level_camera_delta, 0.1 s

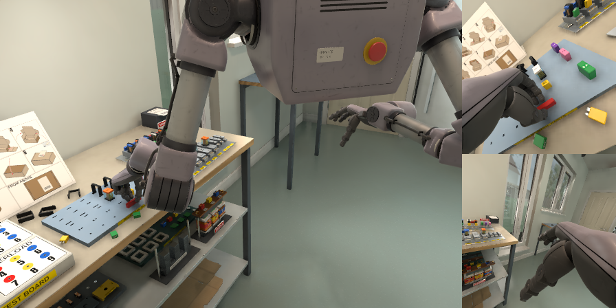R 346 444 1073, -48 81 35, -4 -42 91, 96, tips 15 -12 123, 26 105 124, 5 106 125, -16 106 122, -40 102 103. L -341 619 962, 0 100 0, 86 0 -51, 16, tips 15 -32 124, 22 -63 125, 5 -63 125, -11 -40 66, -27 -38 59. Base. Camera 655, -1 44 90, 100 3 0

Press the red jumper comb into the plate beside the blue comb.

R500500500i500500500r500500500 L500504500500500500503t499502501i500499500m500499500r500500500l500500501 B500500500
